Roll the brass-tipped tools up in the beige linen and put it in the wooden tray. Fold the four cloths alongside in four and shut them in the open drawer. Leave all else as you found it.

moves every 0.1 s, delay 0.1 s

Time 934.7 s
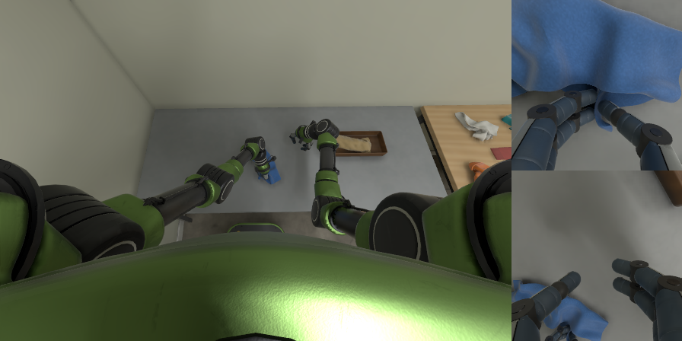C568 R558714372500599511585506448035t500473645i512525647m488525646e559647272 L509742341500600500551500414001t500510646i512492647m488492647e468635293 E500569

L501487498
L501485498
L501483498
L500483498
L501484498
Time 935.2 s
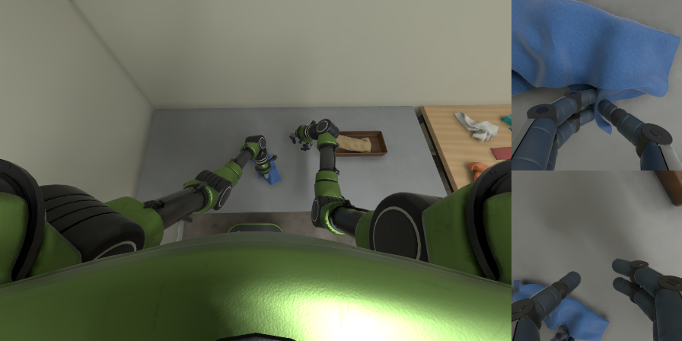C568 R558714372500599511585506448035t500473645i512525647m488525646e559647272 L510737340500600500551500414001t500510646i512492647m488492647e465639288 E500569

L500486498
L500489498
L500492499
hold
hold
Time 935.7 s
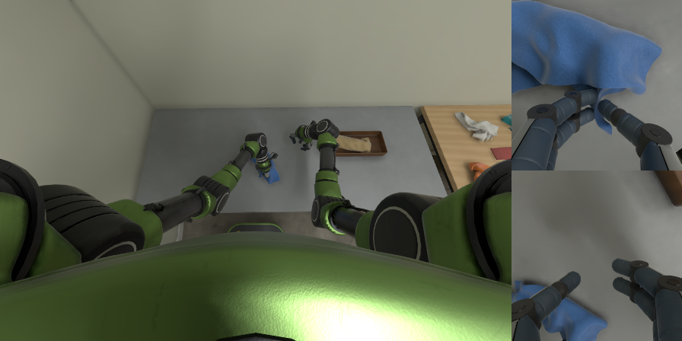C568 R558714372500599511585506448035t500473645i512525647m488525646e559647272 L510732340500600500551500414001t500510646i512492647m488492647e464641285 E500569

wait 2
L500497499
L501494499501500500500
L502489499502500500500
L504484499503500500500
L505479499503500500500
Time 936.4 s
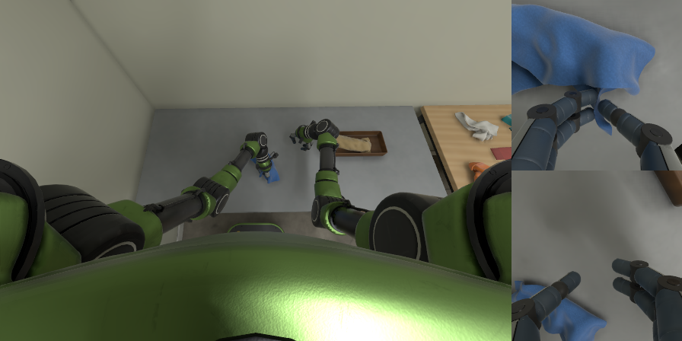C568 R558714372500599511585506448035t500473645i512525647m488525646e559647272 L510730340500600501551501414001t500510646i512492647m488492647e464641284 E500569

L506475499504500500500
L506474500504500500500
L506473500504500500500
L506473500504500500500
L506473500505500500500
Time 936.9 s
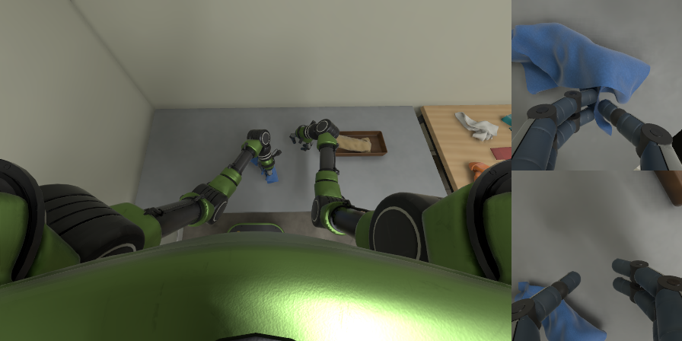C568 R558714372500599511585506448035t500473645i512525647m488525646e559647272 L513721340500600506551505414001t500510646i512492647m488492647e462643279 E500569

L506472501506499500500
L505473501506499500500
L504473501507499500500
L504473502507499500500
L504473502507499500500
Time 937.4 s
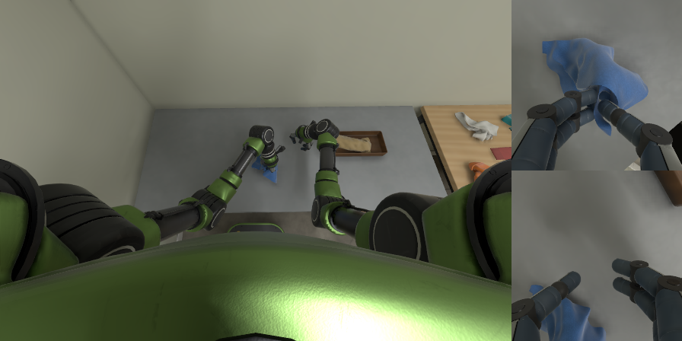C568 R558714372500599511585506448035t500473645i512525647m488525646e559647272 L515709341500599514551512415001t500510646i512492647m488492647e461645275 E500569

L504473503507499500500
L504473503507499500500
L504473504507499500500
L503475503507499500500
L503478503506499500500
